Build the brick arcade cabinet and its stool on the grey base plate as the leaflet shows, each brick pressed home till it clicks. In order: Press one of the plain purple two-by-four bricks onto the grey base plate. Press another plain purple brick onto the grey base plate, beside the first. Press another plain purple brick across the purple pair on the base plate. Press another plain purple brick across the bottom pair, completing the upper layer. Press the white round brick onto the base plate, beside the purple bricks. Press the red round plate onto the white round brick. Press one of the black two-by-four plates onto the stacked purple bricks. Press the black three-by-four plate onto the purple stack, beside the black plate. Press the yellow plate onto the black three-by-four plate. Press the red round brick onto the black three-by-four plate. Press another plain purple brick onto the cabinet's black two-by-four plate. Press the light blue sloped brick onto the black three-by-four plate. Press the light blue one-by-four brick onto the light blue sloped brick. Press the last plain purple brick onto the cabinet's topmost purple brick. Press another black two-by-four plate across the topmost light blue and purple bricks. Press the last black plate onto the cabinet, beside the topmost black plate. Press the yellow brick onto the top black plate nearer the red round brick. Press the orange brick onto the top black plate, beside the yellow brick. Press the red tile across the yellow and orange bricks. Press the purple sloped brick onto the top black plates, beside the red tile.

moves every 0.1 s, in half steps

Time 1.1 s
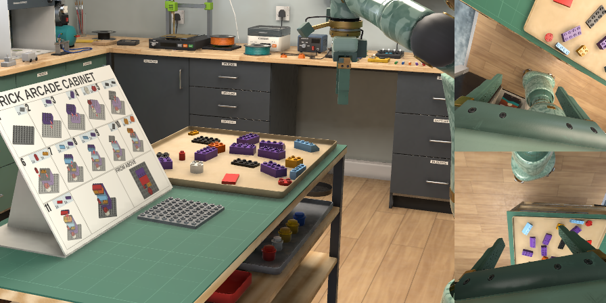C514 R568562724500600500491500400110e600523787 L557572642499600500509500600110e588534578

hold
R503492499 L503492499e505486503
R504478500e508480498 L504478500e515466502
R506460501501500503500e514464496 L506460501501500503500e523444504
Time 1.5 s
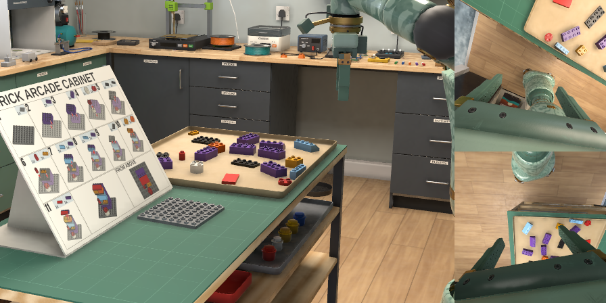C514 R568558724500600500491500400110e601521787 L558569642499600500509500600110e590531578

R507448500e517452494 L506448501e527434506
R503446499e517448491 L503444499e523434509
R500452500e514452492 L501452498e518442508
R498456499e514454492 L498456499e517446507
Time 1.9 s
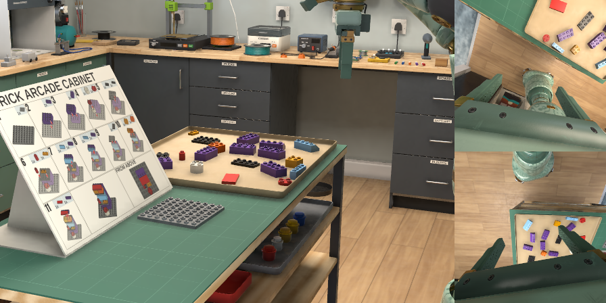C514 R569547724499600500491500400110e605510785 L558558642499600500509500600110e595517580

R500462500e513458494 L500460500e512452507
R500462500e510458494 L500460500500500500500e511452509
R497468501500500500500e507462495 L500470500e509454508
Re504476498 L497486501e506468506
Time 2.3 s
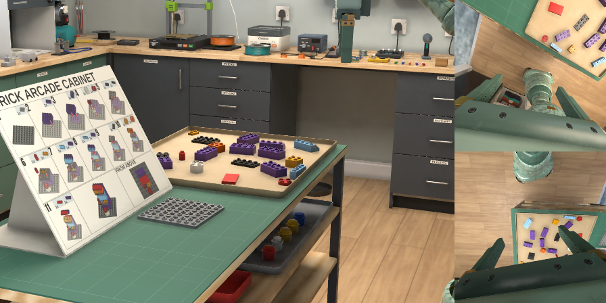C514 R568540724499600500491500400110e607501783 L558550642499600500509500600110e597507581

R497498501498500499500 L497498501500500500500
hold
R500498500500500500500
L503496499500500500500
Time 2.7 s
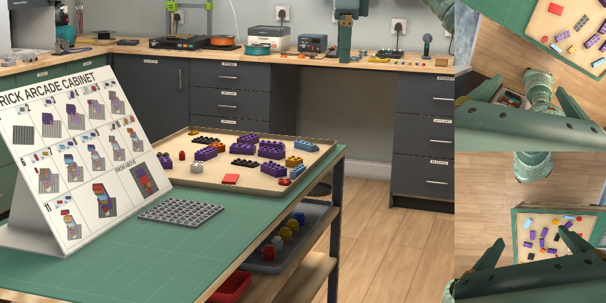C514 R568541724500600500491500400110e607501783 L557551642499600500509500600110e598505582

hold
B501502501
B503507503
B506513505
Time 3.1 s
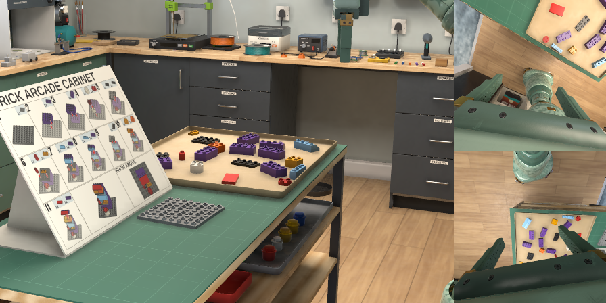C514 R567541722500600499491499400110e606501782 L557550640499600500509500600110e597505580

B509518507
B512524509
B515530511
B517535513
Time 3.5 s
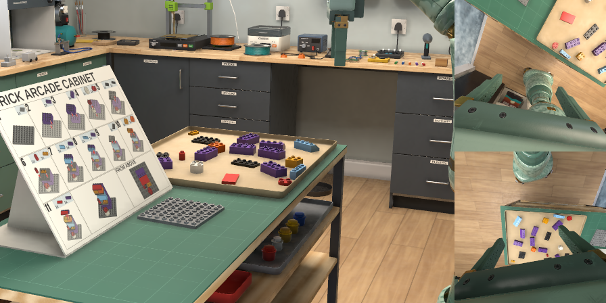C514 R560541708500600499494499400110e597501771 L552550626499600500506500600110e594505569

B519540515
B521543517
B522547518
B523550519
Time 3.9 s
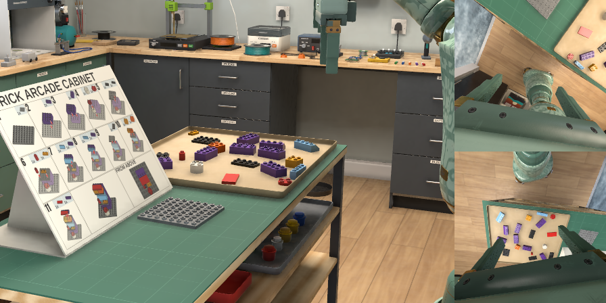C514 R548541684500600499499499400110e583501749 L544551601499600500501500600110e590505547

B524552520
B525553520
B526553520
B525552520
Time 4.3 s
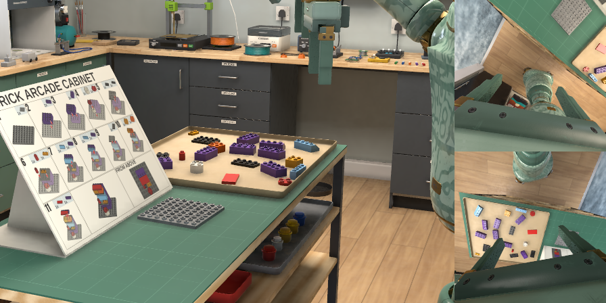C514 R535541654500600500505500400110e567501722 L537550572499600500495500600110e586505521

B525552520
B523550519
R502498501 B522548518
B521544517
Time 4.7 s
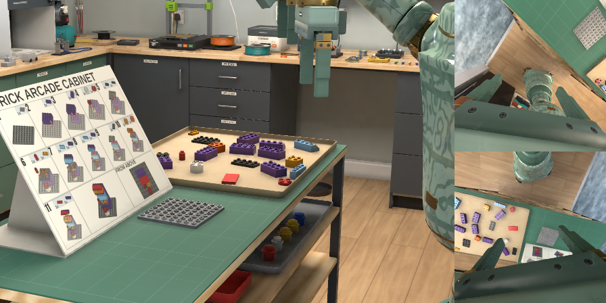C514 R526540626500600500511500401110e553501696 L532551544499600500489500599110e583505496

B520540516
B517536514
B515530512
B512525510
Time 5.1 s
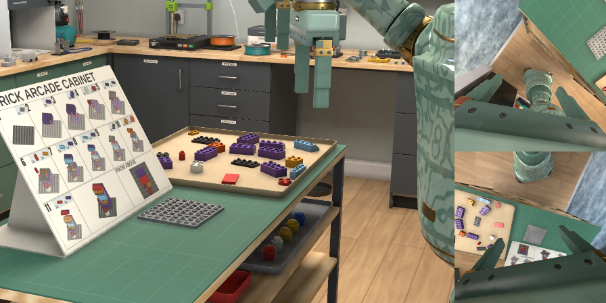C514 R520540606500600500515500401110e544501676 L529551524499600500485500599110e583505477

B509520507
B507514505
B504507503
hold
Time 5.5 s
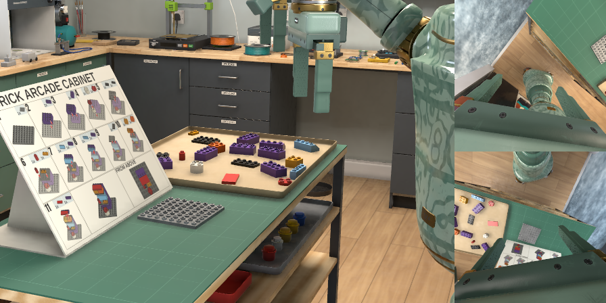C514 R518541600500600500516500401110e540500668 L528551517499600500484500599110e582505470

hold
hold
hold
hold
